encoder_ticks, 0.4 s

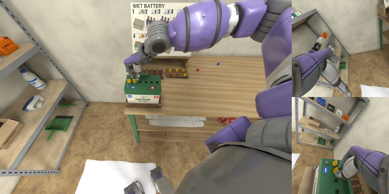R joints 125 58 -116 119 70 -45 39, 477 -156 1035, -1 -1 -100, 86 52 -1, 4, tips 15 32 125, 16 60 126, 7 43 66, -10 41 59. L joints 3 54 49 134 69 -98 14, 331 398 1096, 0 0 -100, -100 0 0, 96, tips 15 12 123, 21 -106 124, 4 -106 125, -13 -107 122. Torso joints 488. Base. Head -27 53. Camera 120 -34 1371, 53 -28 -80, -46 -89 0
3472,2708,729,3397,2841,1537,2490,4,15,32,125,16,60,126,7,43,66,-10,41,59,2084,2663,2603,3573,2829,930,2212,96,15,12,123,21,-106,124,4,-106,125,-13,-107,122,488,0,0,2048,1735,2655

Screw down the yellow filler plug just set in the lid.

3387,2703,829,3244,3273,1529,1757,5,15,32,125,15,61,126,7,43,71,-10,40,65,2084,2663,2603,3573,2829,931,2212,96,15,12,123,21,-106,124,4,-106,125,-13,-107,122,488,0,0,2048,1736,2654
